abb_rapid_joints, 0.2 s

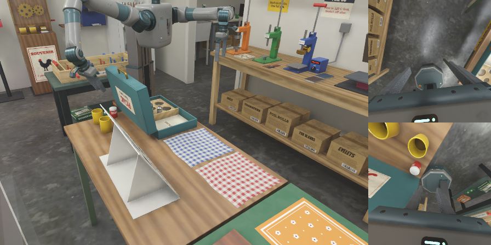R joints 38 124 -103 96 -27 59 28, 62 -675 970, 7 48 -87, -99 13 -1, 44. L joints 95 4 -88 83 -86 93 -101, 595 -90 1092, 0 0 -100, 0 -100 0, 128. Torso joints 781. Base. Camera 1106 -1729 1526, -37 79 -48, 90 43 2
T_ROB_R: MoveAbsJ [37.6,124.0,-102.8,95.6,-27.0,58.9,27.9], vmax, fine, tool0;
T_ROB_R: g_MoveTo 43.8;
T_ROB_L: MoveAbsJ [94.7,4.1,-88.0,83.1,-85.6,92.8,-100.8], vmax, fine, tool0;
T_ROB_L: g_MoveTo 128.0;
Set_torso [781.1];
Set_base [0.0,0.0,0.0];

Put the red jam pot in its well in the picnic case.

T_ROB_R: MoveAbsJ [37.5,117.1,-102.3,90.5,-23.4,55.2,33.9], vmax, fine, tool0;
